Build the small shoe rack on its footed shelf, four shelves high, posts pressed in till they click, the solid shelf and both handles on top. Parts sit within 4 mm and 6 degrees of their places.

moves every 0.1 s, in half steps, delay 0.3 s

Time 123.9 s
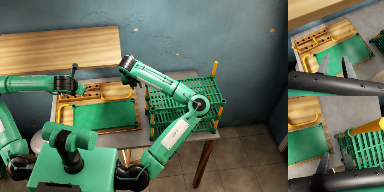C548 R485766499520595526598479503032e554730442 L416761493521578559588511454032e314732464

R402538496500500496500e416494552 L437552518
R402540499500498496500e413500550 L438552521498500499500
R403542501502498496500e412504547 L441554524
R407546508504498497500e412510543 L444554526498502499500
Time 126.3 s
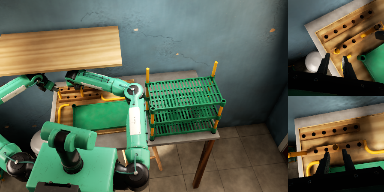C548 R402806540494590543599500514032e488753475 L362806535523590537584500446032e286765449

L505498498
hold
hold
hold
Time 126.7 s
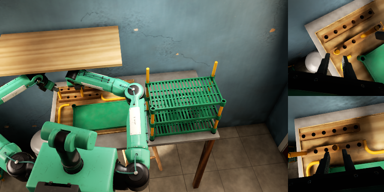C548 R402806540494590543599500514032e488753476 L363806536523590537585500447032e286765449

R500514504 L506512506
R498532515 L511530513
R496546523 L515546518
R496548523 L515550518
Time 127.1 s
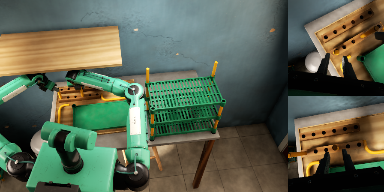C548 R402806541494590543599500514032e488753476 L363806536523590537585500447032e286765450

R498544520 L514544517
R498536515 L511534513
R500518509 L509518505
Re488502500
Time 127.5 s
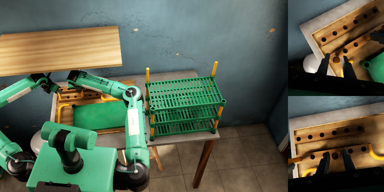C548 R401818546494590543599500514032e484761477 L366818541523590537585500447032e289769454

hold
L501496498
R502500496
hold
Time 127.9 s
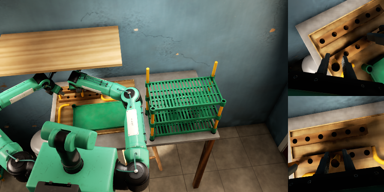C548 R400820548494590543599500514032e483762477 L367820541523590537585500447032e290770455

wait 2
R502500496
hold
R503498499
hold
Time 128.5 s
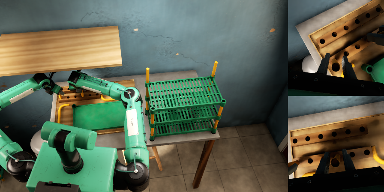C548 R400820548494590543599500514032e483762477 L367820542523590537585500447032e290770455

R501498498500500500468 L501498498500500500468
hold
R502498496
hold
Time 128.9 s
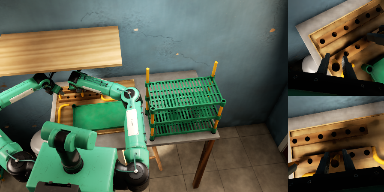C548 R401821548494590543599500514032e483762477 L367820542523590537585500447032e290770455

hold
hold
R501486498 L502488496
R501468498 L502472496e502486501
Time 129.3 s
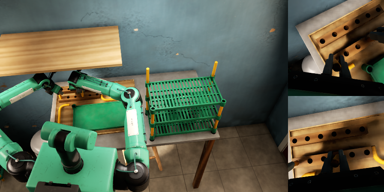C548 R401821548494590543599500514015e483762477 L367820542523590537585500447015e290770455

R501458494 L502462496
R501460487501500498500 L501462494
R499470470503502495500 L499470486
R498480446502502492500 L493482467498500499500
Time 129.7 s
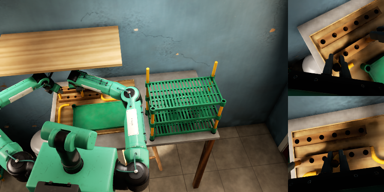C548 R400817548494590543599500514015e483761477 L367817541523590537585500447015e290768455

R505480425502502488500e508466493 L492490448499502497500
R515474408502504488500e514456492 L493492430497504496500
R530466405502504488500e526452489 L495488417
R545458411501504487500e537450486 L501482411496504498500
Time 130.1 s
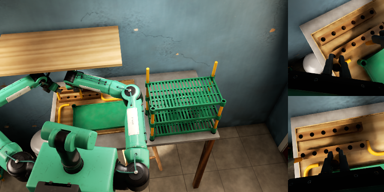C548 R400811537500589545599494513015e485754475 L366812535524590537584499446015e287767450

R560450424500502488500 L510476412496504498500
R571444434500502491500 L519470412
R577440447498502495500 L528462417498502499500
R581436456497502496500 L535456424499504497500
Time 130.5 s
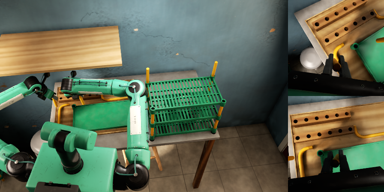C548 R407804520508588546598486511015e490745473 L365809519527590535583497444015e281767442

R584436464497502496500e575462473 L540450431
R587436470e576462466 L546448434
R590436474 L552444439500502500500e516466520
R591436475498502499500 L556444444
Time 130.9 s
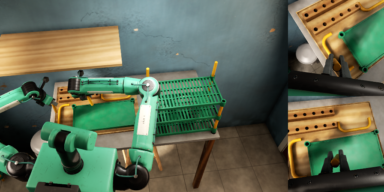C548 R425789508512588546598482510015e509734467 L372800500528590534582496443015e278765436

R592438478496502498500 L559444448500502500500
R592442482 L561446451502502501500
R593442485 L564444455
R596442484499500502500e579492448 L567444457
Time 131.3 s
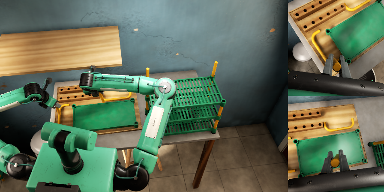C548 R442777503513588545598481509015e523729461 L381789489528590534581496442015e280759440

R596444484 L568448460500502500500
R597446485497500501500 L571448462502502501500e562440546
R596450487 L573450467e569434540
R596452487497502501500 L576454471e571436537
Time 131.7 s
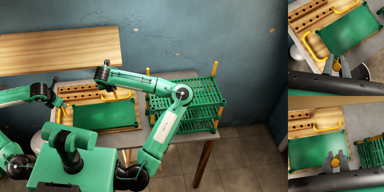C548 R464764499512589544598482510015e545727447 L397776479528589534581497441015e292747452

R597452485499502502500 L579456473502500501500
R599456486499500502500 L580458476
R601460487499500502500 L583462477
R601464487499500502500e550522443 L583466482e585452524
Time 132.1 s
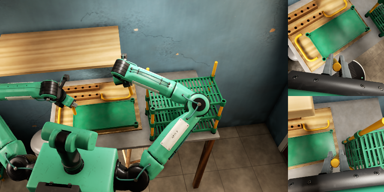C548 R485754496511590542598483510015e559729435 L413766473528589535580498441015e308732460

R601466487501500503500e549522440 L584468485502500501500e588452519
R602470485501500503500e544528445 L586470486e590458515
R603474484499500502500e540530449 L588474489e591464514
R602480485498500504500e536532451 L586478493
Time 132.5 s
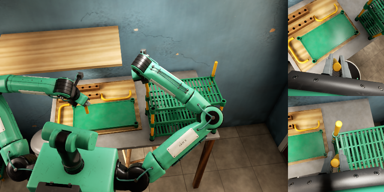C548 R508746494509590542598486510015e571734422 L432759469527590535580499441015e327721465

R604484486e534532450 L587478496
R604488486501500503500e531534453 L587480496
R603492484501500503500e528534454 L586484497503500499500
R601496483500500504500e524534456 L588486498
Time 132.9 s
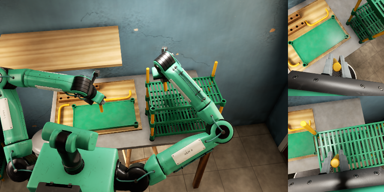C548 R531742491506591542599488511015e579741410 L451754467526590535580500440015e348713467

R603498484500500504500e520532459 L590486499
R602502485501500503500e517530461 L589488501500500500500
R602504485501500503500 L588488503
R600506484500500504500 L585490504
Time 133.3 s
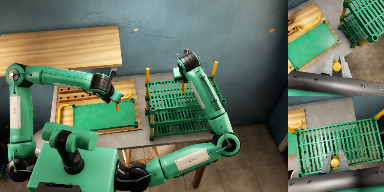C548 R554741487502591542599492511015e585749400 L471750467526590535580500441015e368709466

R601508483502500505500 L587490504501498498500
R601512483503500504500 L587490504
R598510483501500503500 L583492503
R591510484501500503500 L574492502503500499500
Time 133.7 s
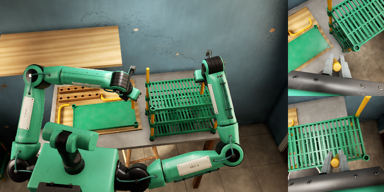C548 R577743484498591542599496512015e587755393 L491748468525590535581500441015e387710463

R576508487501500503500e502504488 L560492503
R559506489501500503500 L545494502
R533502493 L527496501
R511500497
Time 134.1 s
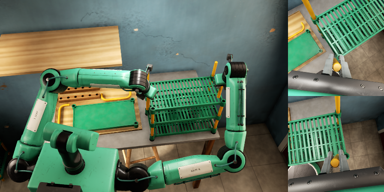C548 R597747481495590543599499512015e589758389 L508747469525590535581500442015e403712459

hold
hold
L497498496
hold
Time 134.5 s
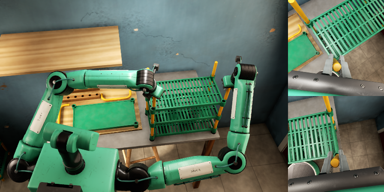C548 R602747480495590543599500512015e589758389 L512747469525590535581500441015e407712457

hold
R494494499 L495498497
R492494498 L493498496
hold
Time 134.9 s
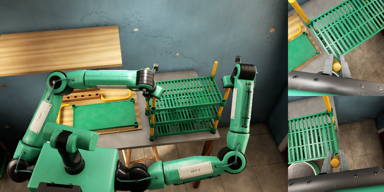C548 R602747480495590543599500512015e589758389 L512747469525590535581500441015e407713457

hold
hold
R496506498 L497506494
R495516497 L496514491
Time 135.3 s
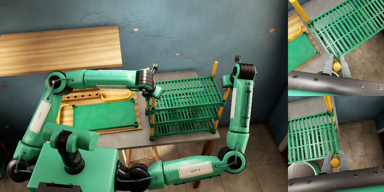C548 R601747480495590543599500512015e589758389 L512747469525590535581500441015e407712457

R495522497 L497522494
R497524496 L497524496
R499526497 L496528498
R498526499 L498528499
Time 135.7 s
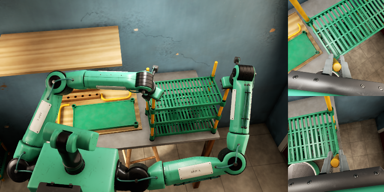C548 R601750480495590543599500512015e589760387 L512750468525590536581500441015e406713458

R496520498 L498516499
hold
L500512500
hold
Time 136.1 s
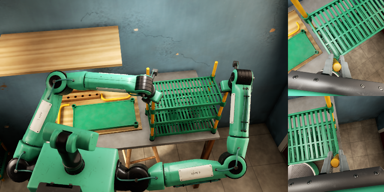C548 R601755480495590543599499512015e590762385 L511754468525590535581500442015e406714459

R498504499
R498516499 L501520498
R498526499 L501528498
R500528500
hold
L503530504
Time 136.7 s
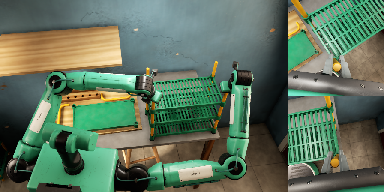C548 R601755480495589545599499512015e590763384 L511754468526590535581499442015e406715460

hold
hold
R501512503495500502517 L504514502501502503517
R501500503 L504502502
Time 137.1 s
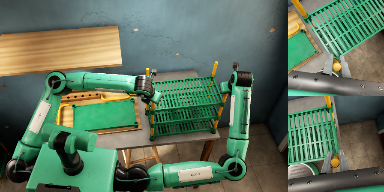C548 R601755479495589545599499512015e590763384 L511754468526590536581499442015e406715460

R497486501 L500496500499500502500
R492480493 L490484492
R494478483 L488480484
R498474478 L487476482
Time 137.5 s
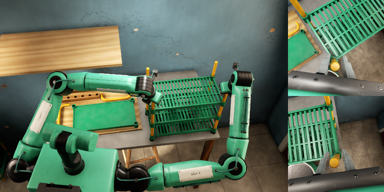C548 R602757481494590543599500512032e590763386 L512755469525590535581500441032e407715460

R504470472 L485470478
R503464470 L481464473
R500466470 L481466476
R497472476 L484474480
